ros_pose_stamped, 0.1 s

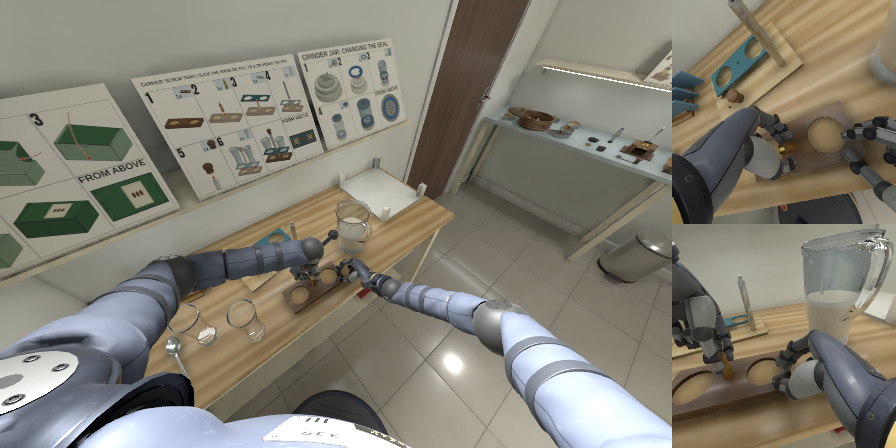R 543 86 34, -7 73 -68, 93 30 23, 14, tips 16 33 124, 23 61 126, 6 62 125, -10 40 66, -21 39 60. L 492 171 61, -16 -30 -94, -48 -81 34, 27, tips 15 -26 124, 24 -67 125, 6 -68 125, -10 -41 66, -21 -39 60. Base. Head 11 48. Camera 123 15 779, 66 13 -74, 20 -98 0
right_pose: {position: {x: 0.5427, y: 0.0862, z: 0.0338}, orientation: {x: -0.504, y: -0.765, z: -0.313, w: 0.250}}
right_gripper: {position: 0.0137}
right_thumb: {thumb_x: 0.0164, thumb_y: 0.0329, thumb_z: 0.1242}
right_index: {index_x: 0.0234, index_y: 0.0612, index_z: 0.1255}
right_middle: {middle_x: 0.0061, middle_y: 0.0620, middle_z: 0.1253}
right_ring: {ring_x: -0.0097, ring_y: 0.0399, ring_z: 0.0659}
right_little: {little_x: -0.0214, little_y: 0.0389, little_z: 0.0596}
left_pose: {position: {x: 0.4922, y: 0.1710, z: 0.0608}, orientation: {x: 0.950, y: -0.260, z: -0.039, w: 0.170}}
left_gripper: {position: 0.0270}
left_thumb: {thumb_x: 0.0150, thumb_y: -0.0256, thumb_z: 0.1243}
left_index: {index_x: 0.0239, index_y: -0.0674, index_z: 0.1253}
left_middle: {middle_x: 0.0062, middle_y: -0.0678, middle_z: 0.1251}
left_ring: {ring_x: -0.0098, ring_y: -0.0405, ring_z: 0.0657}
left_little: {little_x: -0.0214, little_y: -0.0388, little_z: 0.0596}
base: {forward: 0.0000, left: 0.0000, turn_left: 0.000}
head: {pan: 0.200, tilt: 0.834}

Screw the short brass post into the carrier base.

right_pose: {position: {x: 0.5398, y: 0.0848, z: 0.0195}, orientation: {x: -0.507, y: -0.767, z: -0.304, w: 0.249}}
right_gripper: {position: 0.0246}
right_thumb: {thumb_x: 0.0037, thumb_y: 0.0225, thumb_z: 0.1248}
right_index: {index_x: 0.0234, index_y: 0.0614, index_z: 0.1256}
right_middle: {middle_x: 0.0061, middle_y: 0.0637, middle_z: 0.1273}
right_ring: {ring_x: -0.0098, ring_y: 0.0401, ring_z: 0.0659}
right_little: {little_x: -0.0210, little_y: 0.0390, little_z: 0.0595}
left_pose: {position: {x: 0.4934, y: 0.1711, z: 0.0587}, orientation: {x: 0.984, y: -0.035, z: -0.003, w: 0.176}}
left_thumb: {thumb_x: 0.0151, thumb_y: -0.0255, thumb_z: 0.1243}
left_index: {index_x: 0.0240, index_y: -0.0672, index_z: 0.1253}
left_middle: {middle_x: 0.0062, middle_y: -0.0679, middle_z: 0.1250}
left_ring: {ring_x: -0.0099, ring_y: -0.0408, ring_z: 0.0653}
left_little: {little_x: -0.0211, little_y: -0.0388, little_z: 0.0596}
base: {forward: -0.0001, left: 0.0000, turn_left: 0.000}
